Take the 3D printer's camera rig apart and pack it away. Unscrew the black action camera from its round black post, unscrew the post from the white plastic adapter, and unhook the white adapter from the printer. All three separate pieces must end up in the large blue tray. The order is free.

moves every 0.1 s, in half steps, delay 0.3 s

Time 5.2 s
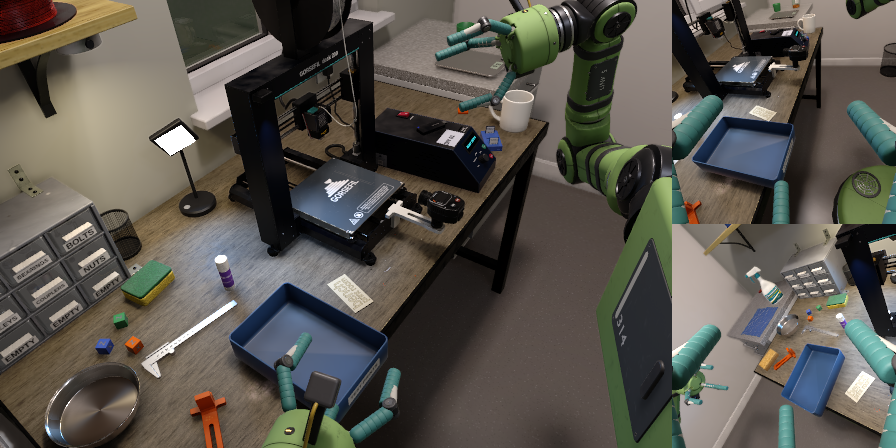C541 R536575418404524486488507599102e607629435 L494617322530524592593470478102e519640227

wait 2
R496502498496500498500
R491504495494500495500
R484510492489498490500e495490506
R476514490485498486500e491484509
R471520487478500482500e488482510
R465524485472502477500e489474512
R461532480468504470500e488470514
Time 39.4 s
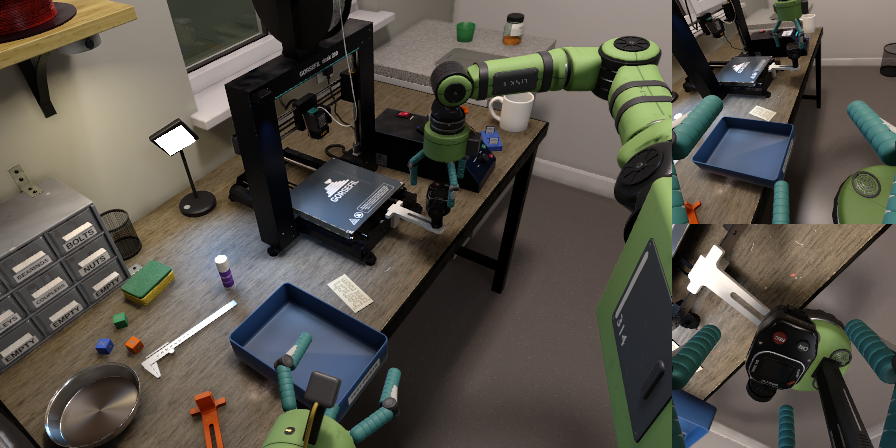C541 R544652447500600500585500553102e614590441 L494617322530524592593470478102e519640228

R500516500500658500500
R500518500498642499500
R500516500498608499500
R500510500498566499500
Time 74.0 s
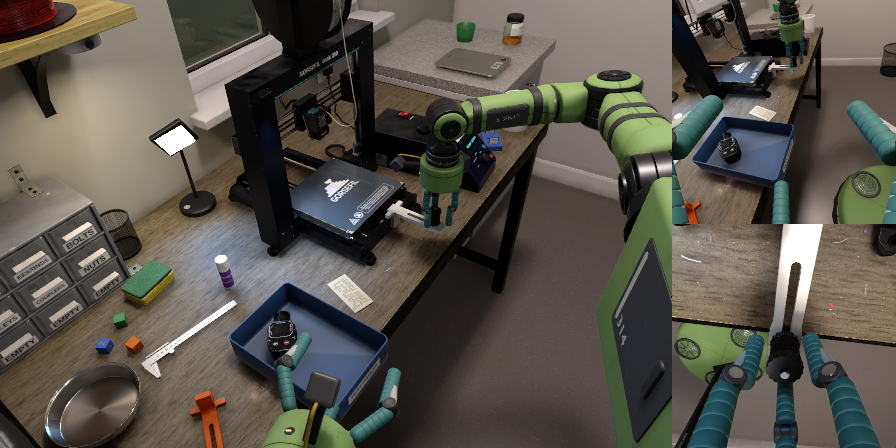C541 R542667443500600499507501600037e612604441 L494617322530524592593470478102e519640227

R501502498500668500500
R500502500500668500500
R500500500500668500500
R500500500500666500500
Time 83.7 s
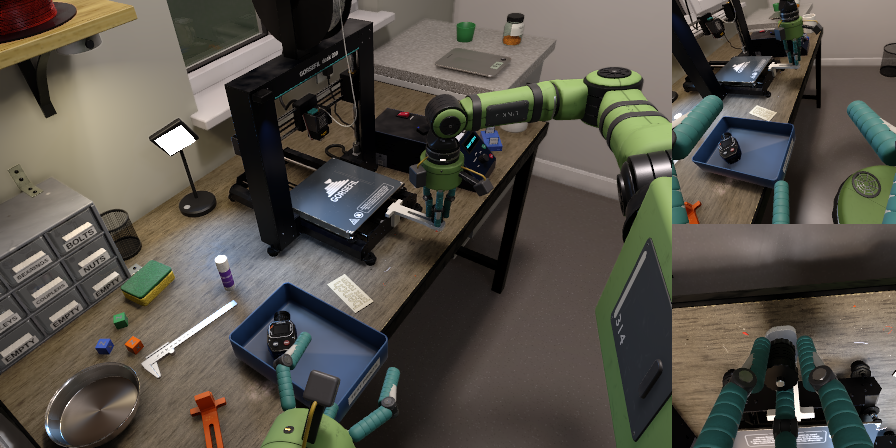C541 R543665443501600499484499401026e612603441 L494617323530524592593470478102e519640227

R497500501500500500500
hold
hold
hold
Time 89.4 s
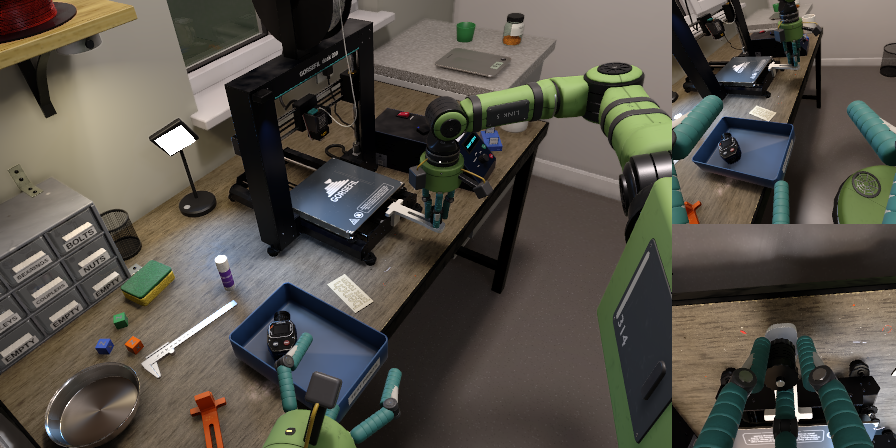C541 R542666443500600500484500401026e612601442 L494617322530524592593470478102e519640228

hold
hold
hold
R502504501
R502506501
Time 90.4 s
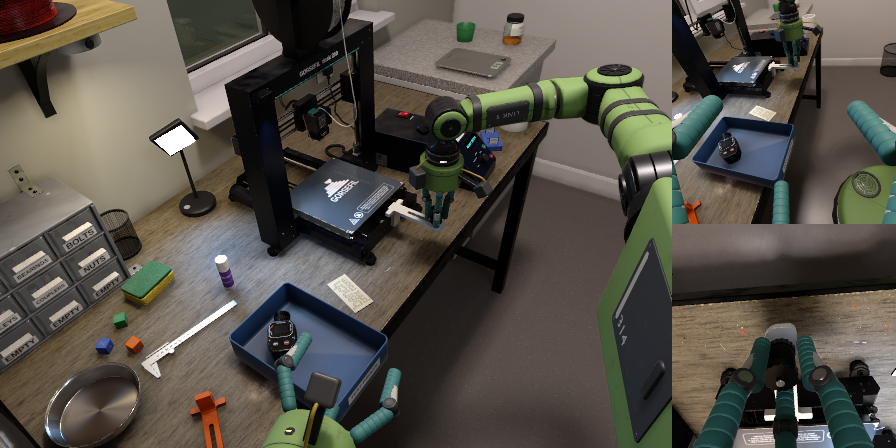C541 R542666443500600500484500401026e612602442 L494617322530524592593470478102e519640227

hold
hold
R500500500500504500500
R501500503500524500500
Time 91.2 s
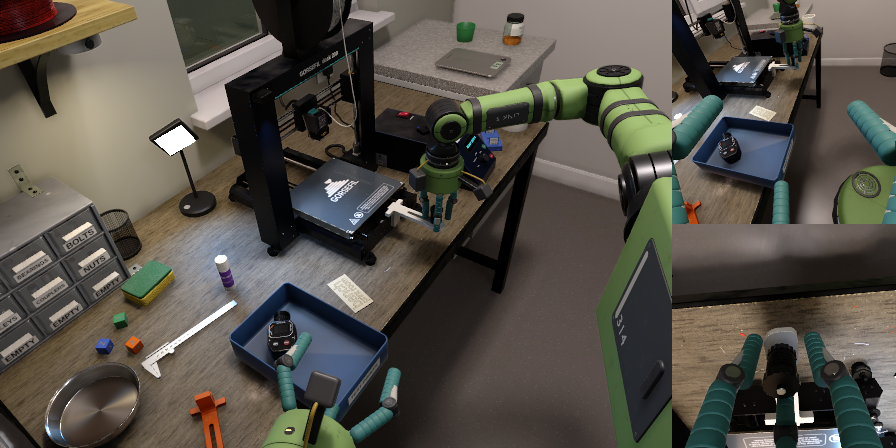C541 R542667443500600500482500402041e612603441 L494617323530524592593470478102e519640227

R500500500500662500500
R500500500500666500500
R500500500500666500500
R500500500500666500500
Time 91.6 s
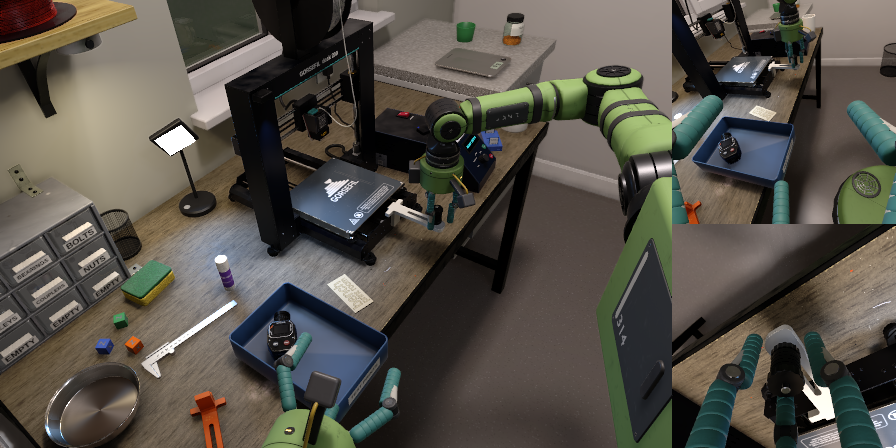C541 R543667443501600500431501428041e612603441 L494617322530524592593470478102e519640227

R501500498500666500500
R500500500500666500500e501510498
R500500500500668500500
R500500500500668500500
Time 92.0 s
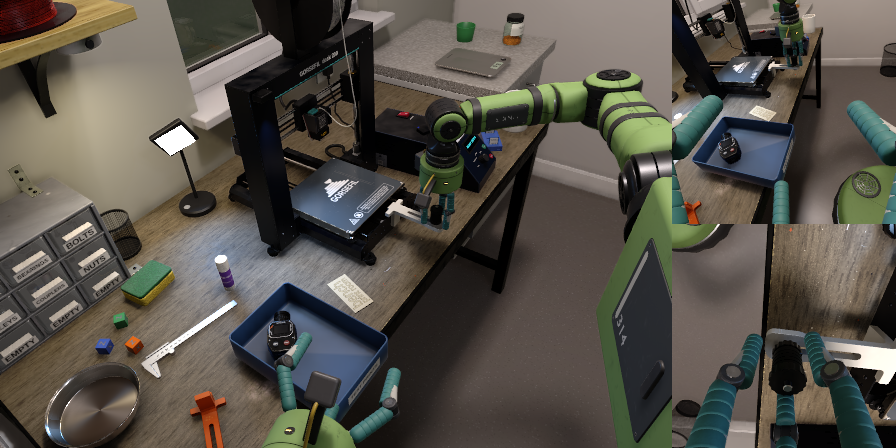C541 R543667443500600500400500507041e612605441 L494617322530524592593470478102e519640227

R500500500500668500500
R500500500500666500500
R500500500500666500500
R500500500500666500500
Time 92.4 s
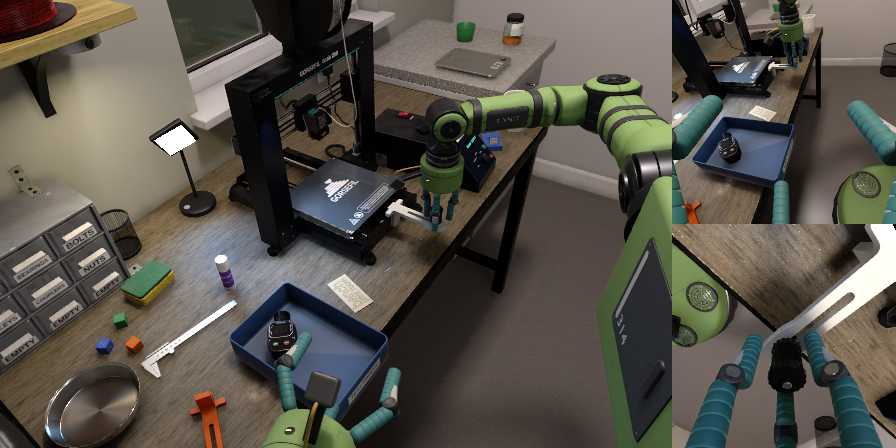C541 R543667443500600500443500582041e612607441 L494617322530524592593470478102e519640227

R500500500500666500500
R500500500500666500500
R500500500500666500500
R500500500498666499500
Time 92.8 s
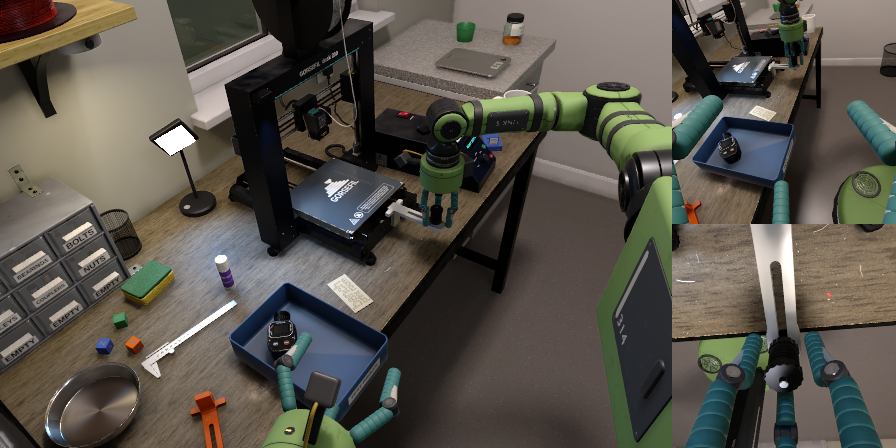C541 R543667443500600500528500596041e613610440 L494617322530524592593470478102e519640227

R501500498498662499500
R500500500498642499500
R500500500501614498500
R500500500501574498500
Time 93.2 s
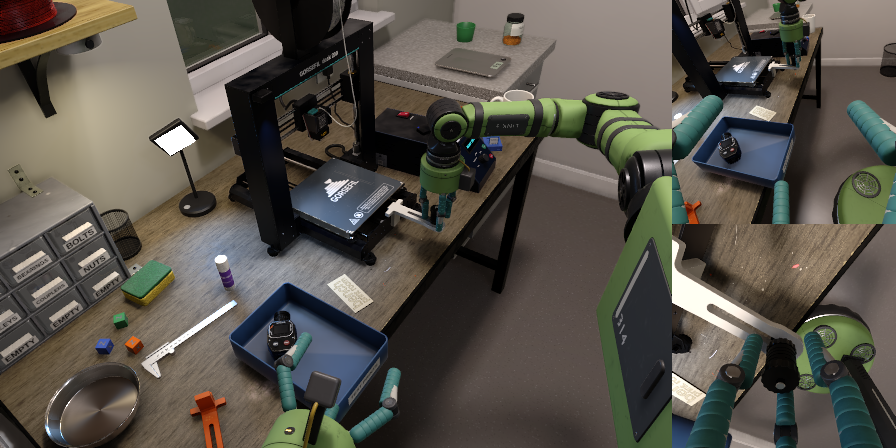C541 R543667443500600500592500539041e612614439 L494617322530524592593470478102e519640227

hold
R500500500500516500500
hold
hold
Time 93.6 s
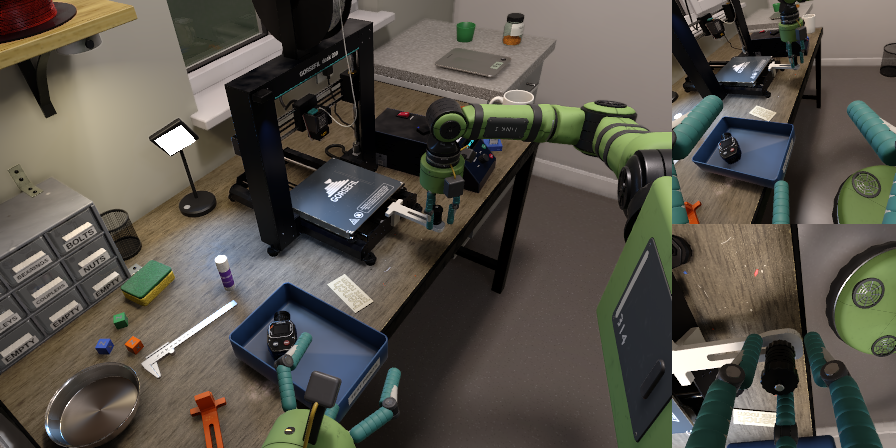C541 R543667443500600500596500472041e612617439 L494617322530524592593470478102e519640227

hold
R499496502500500500496
R496492503500500500477
hold
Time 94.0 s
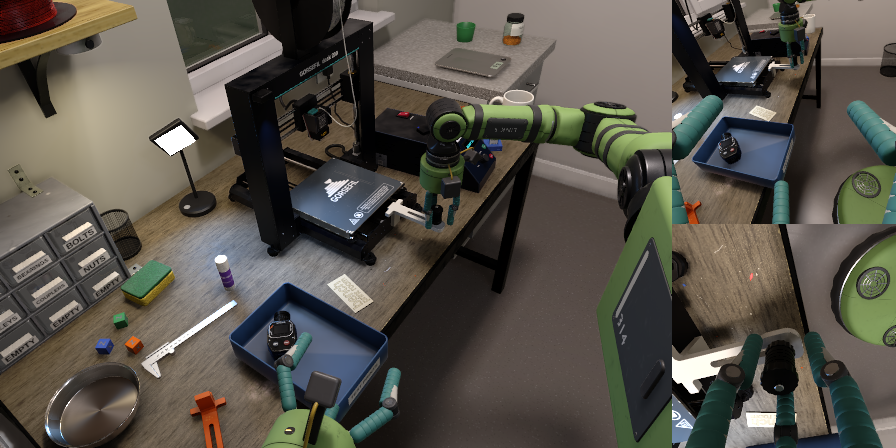C541 R543667443500600500594500466041e612617438 L494617322530524592593470478102e519640227

hold
hold
hold
hold
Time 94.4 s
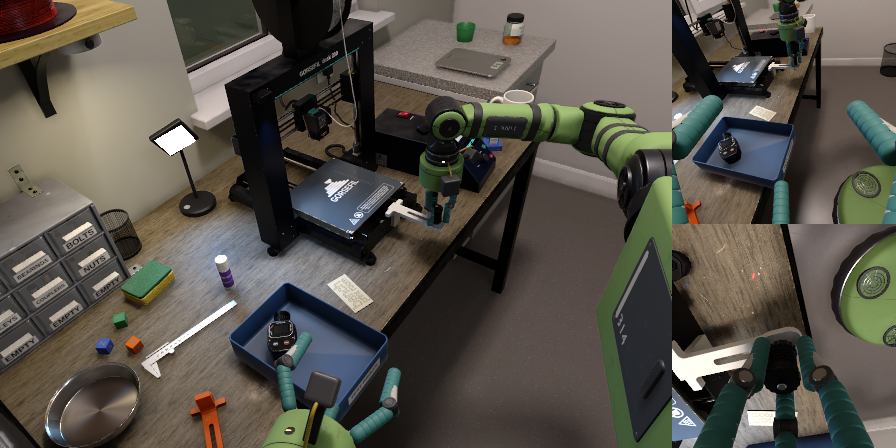C541 R542666443500600500594500465026e612617439 L494617323530524592593470478102e519640227

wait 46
R500500500500494500500
R500500500500472500500
R500500500500442500500
R500500500500402500500
R500500500500370500500
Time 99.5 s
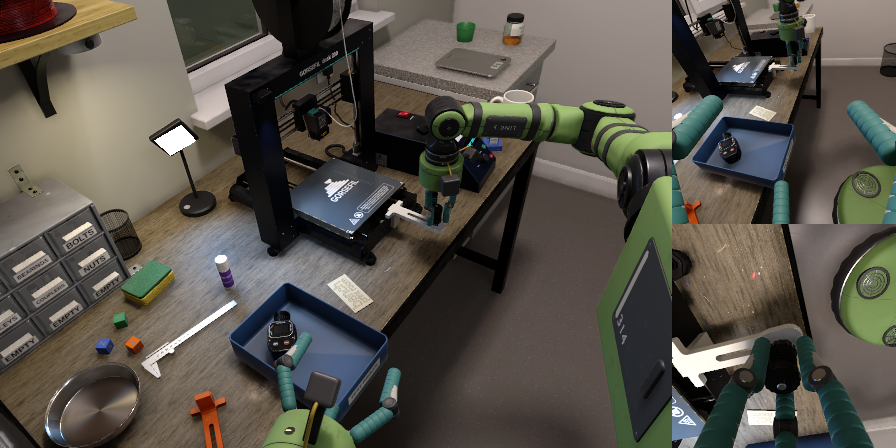C541 R542666443500600500594500467026e611617439 L494617322530524592593470478102e519640227

R499498502500348500500
R500500500500338500500e502476505
R500498500500334500500
R500500500500334500500
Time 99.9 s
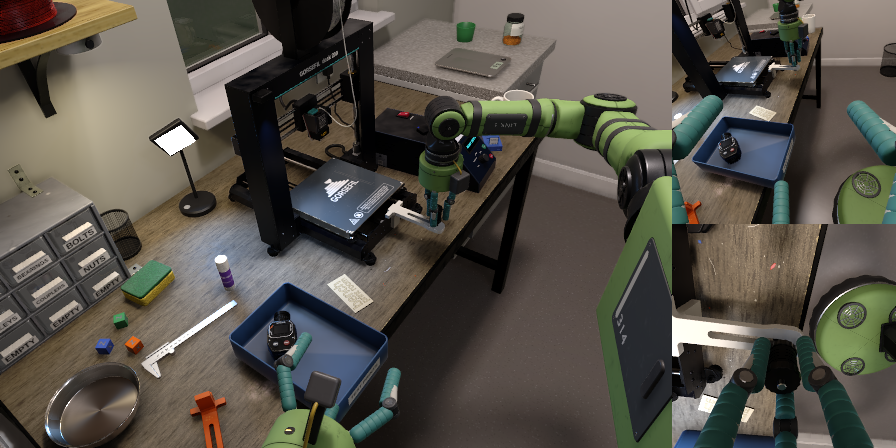C541 R542666443500600500599500517026e612614440 L494617322530524592593470478102e519640227

R500498500499334502500
R500500500499334502500
R500500500499334502500
R500500500500332500500
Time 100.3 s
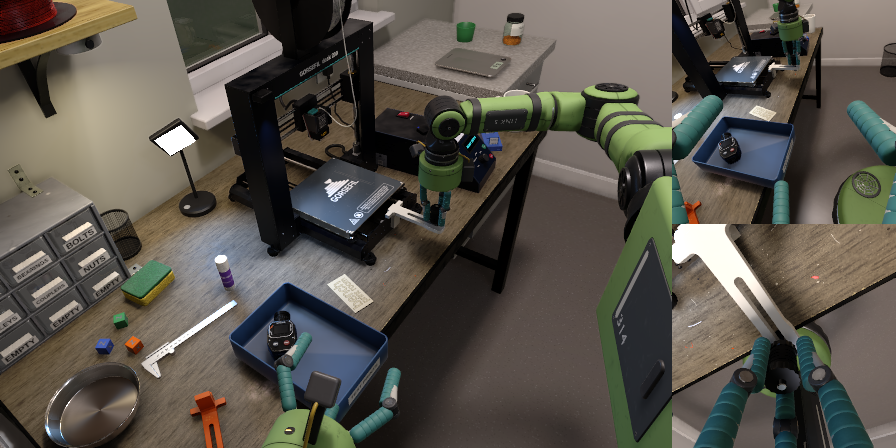C541 R542666444501600500550500587026e612610440 L494617323530524592593470478102e519640227

R500498500500332500500
R500498500500332500500
R500500500500334500500
R500500500500334500500
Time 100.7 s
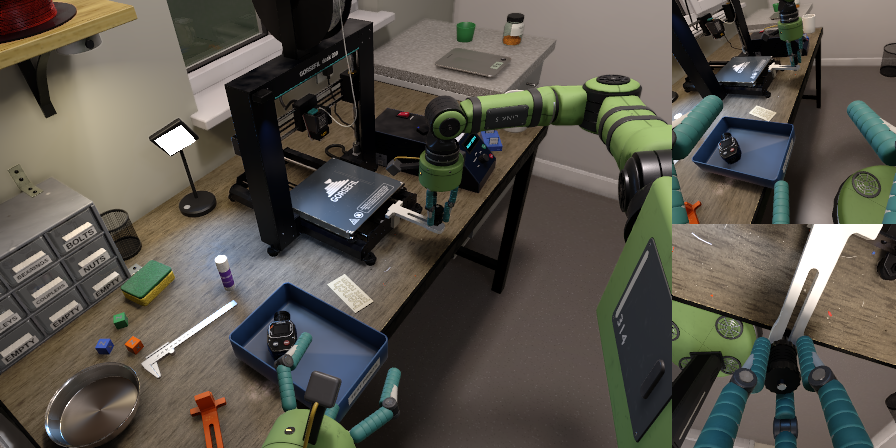C541 R542666443500600500464500593026e612606441 L494617323530524592593470478102e519640227

R499500502499334502500
R500500500499334502500
R500500500499334502500
R500500500500336500500
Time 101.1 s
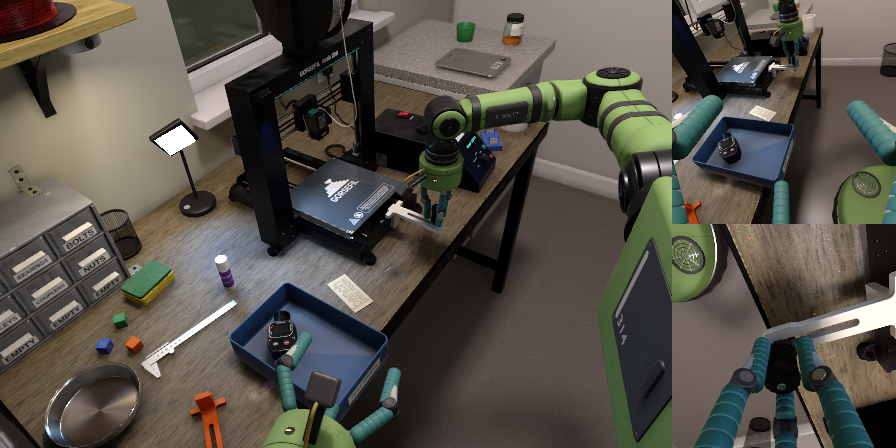C541 R542666444501600500405500531026e612603441 L494617323530524592593470478102e519640227

R500498500500354500500
R500498500500380500500
R500496500500422500500
R500492500
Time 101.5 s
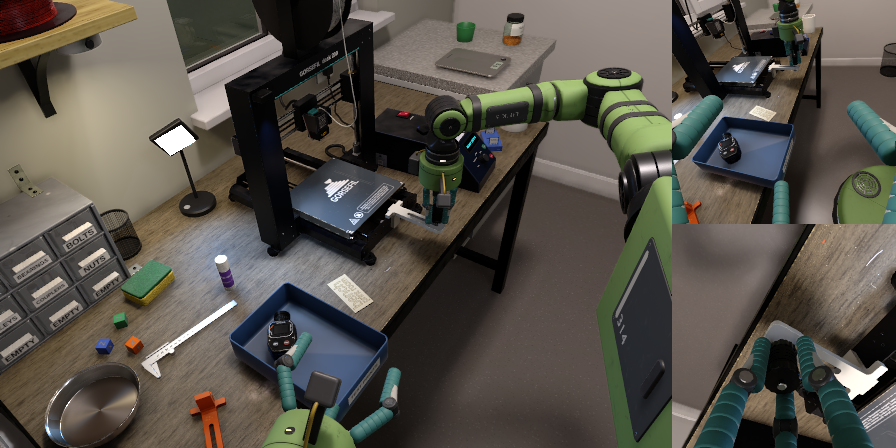C541 R542666443500600500416500446026e612603441 L494617323530524592593470478102e519640227

R500484500
R500476500
R500480500
hold
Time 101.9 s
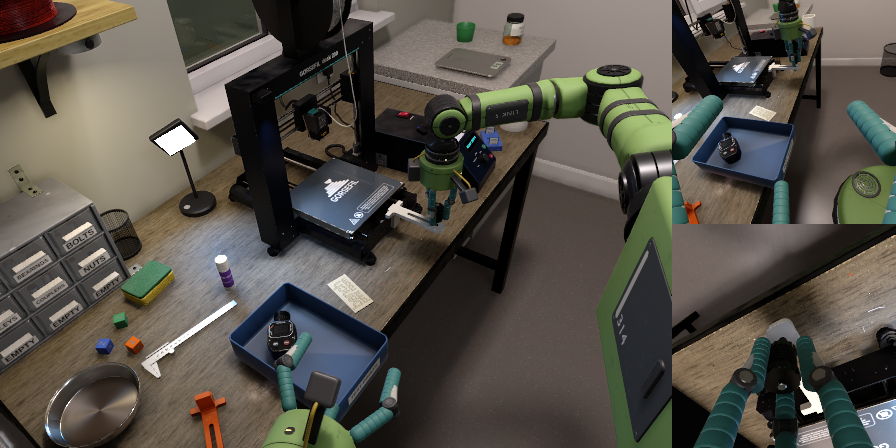C541 R542665444500600500446500416026e612602442 L494617323530524592593470478102e519640227

hold
hold
hold
hold
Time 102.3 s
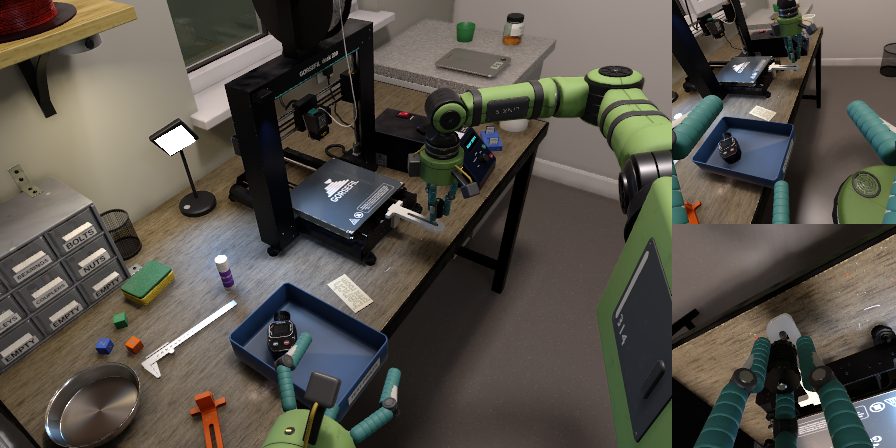C541 R542663444500600500447500415026e612603441 L494617323530524592593470478102e519640227

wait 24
Re501516498
hold
Re500536496
R494492495503506504500
R481480484508516511500
R464474468514530521500
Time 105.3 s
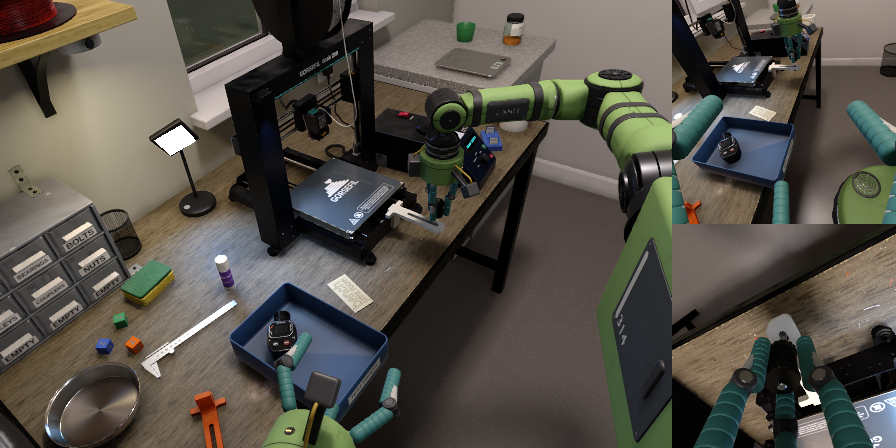C541 R542663443500600500447500415026e612604441 L494617322530524592593470478102e519640227

R448478453519546530500e496516498
R432486439520558539500
R423494432517568547500
R412496422510574552500
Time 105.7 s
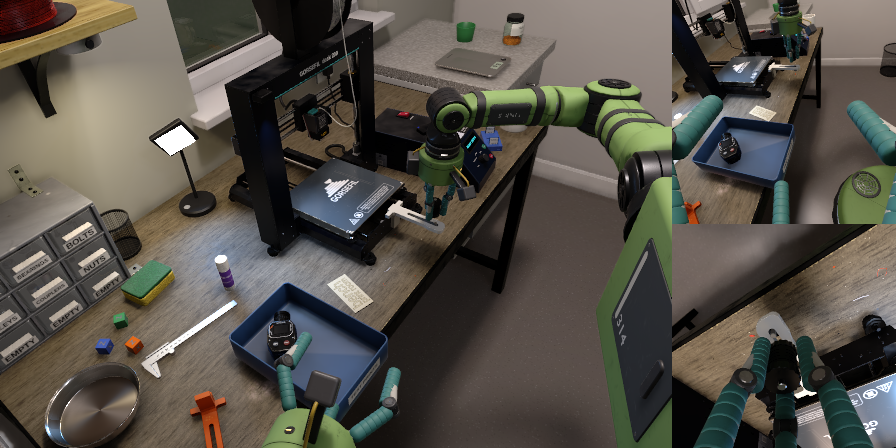C541 R539660441495600504439500421026e612608441 L494617323530524592593470478102e519640227

R402498410497582555500
R394496399484586553500
R391498393471590548500e380632448
R390500390460590538500e369594449
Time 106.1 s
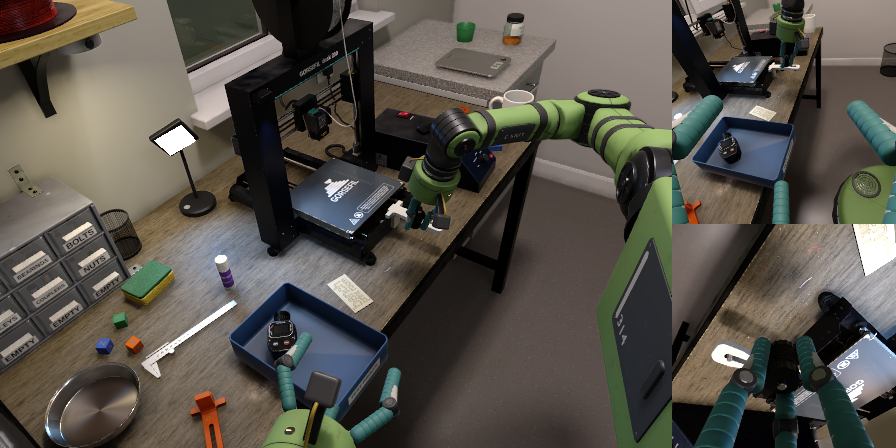C541 R528659431475595519416489447026e609612440 L494617322530524592593470478102e519640227

R391504388452590527500e363554455
R392506389447590516500e356518461
R396508391447590502500e349496457
R403510395450590488500e347478452
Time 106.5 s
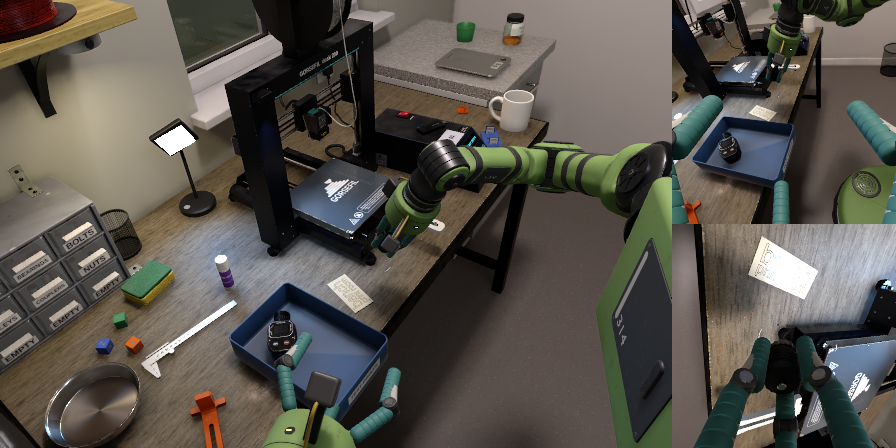C541 R511659414462590521407463494026e593632434 L494617323530524592593470478102e519640227

R410512403455586475500e350462446
R418512409461580467500e359450442
R426514415468576461500e371442437
R438522428476566463500e392446438
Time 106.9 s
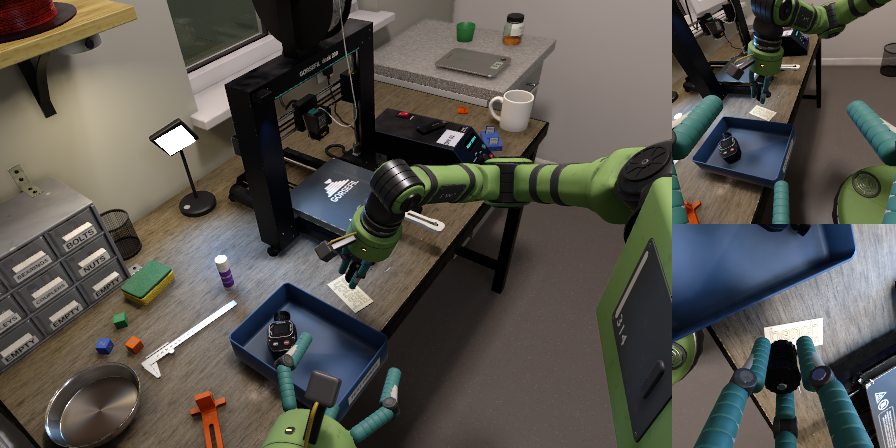C541 R495661397470595512418468547026e569634427 L494617323530524592593470478102e519640227

R450538443482554469500e420458446
R467542463489536478500e450476461
R483532480
R495516493497508496500
